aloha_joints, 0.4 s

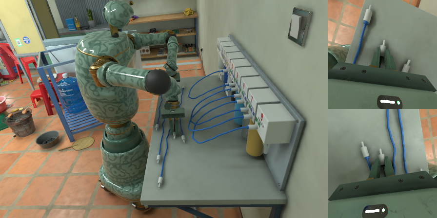R joints 111 38 -130 126 -141 108 -35, 384 -283 15, 0 -51 -86, -100 -1 0, 14. L joints 99 35 -116 126 -147 124 -32, 358 235 15, -6 50 -86, 99 11 -1, 14. Torso joints 237. Base. Camera 450 -1087 664, -11 84 -53, 99 6 -11
[1.724, 0.609, -2.020, 2.196, -2.558, 2.156, -0.566, 0.13, 1.936, 0.671, -2.271, 2.199, -2.458, 1.876, -0.612, 0.13, 0.237, 0.000, 0.000, 0.000]

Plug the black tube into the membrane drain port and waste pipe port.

[1.755, 0.615, -2.007, 2.217, -2.531, 2.173, -0.577, 0.00, 1.976, 0.678, -2.260, 2.224, -2.433, 1.897, -0.627, 0.00, 0.237, 0.000, 0.000, 0.000]
